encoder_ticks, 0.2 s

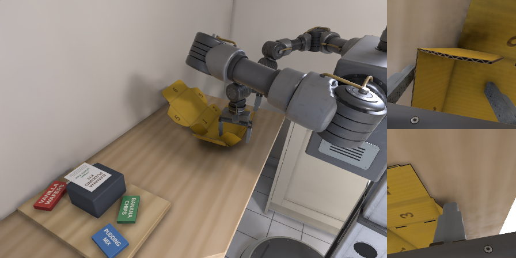R joints 87 49 -98 110 -63 11 47, 461 -230 954, -10 40 -91, -97 -25 0, 0. L joints 98 0 -115 103 -63 5 116, 434 17 932, -4 -1 -100, 97 25 -4, 108. Torso joints 793. Base. Camera 49 785 1517, 52 -66 -55, -77 -63 3
3034,2602,931,3301,1333,2172,2587,0,3167,2050,736,3222,1336,2101,3372,108,793,0,0,2048

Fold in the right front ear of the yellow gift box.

3000,2601,924,3285,1357,2153,2563,0,3146,2047,725,3211,1343,2082,3363,108,793,0,0,2048
